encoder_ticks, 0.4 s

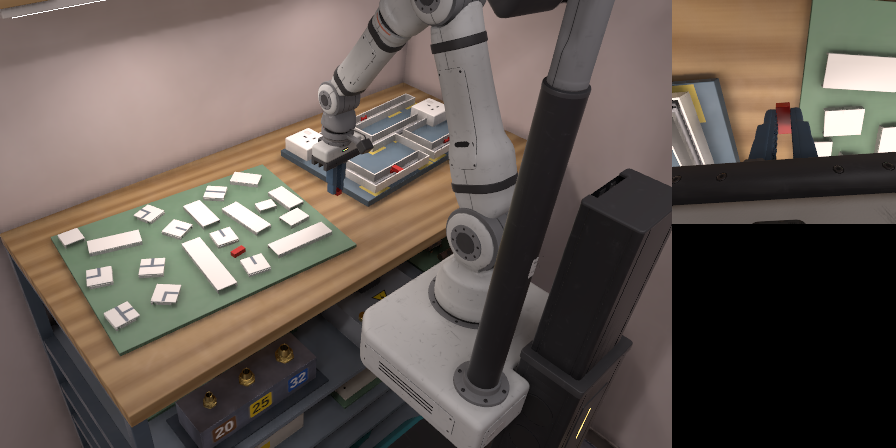R joints 3 19 125 1 37 -8, 472 -18 968, -1 1 -100, -7 100 1, 13. Torso joints 532. Base. Camera -368 762 1744, 58 -54 -61, -66 -75 4
2079,2265,3469,2055,2464,1962,13,532,0,0,2048

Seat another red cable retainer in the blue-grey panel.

2258,2303,3408,2043,2486,1793,0,532,0,0,2048
